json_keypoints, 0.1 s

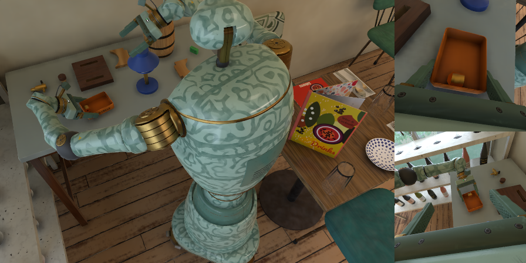R 479 96 1130, 22 84 -49, 97 -25 1, 110. L 559 286 838, -5 -78 -63, -100 6 0, 90. Base. Camera -384 491 1850, 45 -38 -81, -63 -78 2
{"right": {"points": [452.0, -5.4, 1188.0, 415.8, 111.9, 1128.6, 541.4, 80.0, 1130.6]}, "left": {"points": [564.7, 379.6, 913.3, 504.5, 289.5, 838.2, 613.8, 283.2, 838.0]}, "base": [0.0, 0.0, 0.000]}

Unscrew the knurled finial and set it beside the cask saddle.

{"right": {"points": [451.7, -5.6, 1187.9, 415.6, 111.9, 1128.6, 541.3, 79.9, 1130.7]}, "left": {"points": [564.3, 379.3, 910.7, 508.9, 288.9, 835.5, 608.8, 283.1, 835.3]}, "base": [0.1, -0.1, 0.000]}
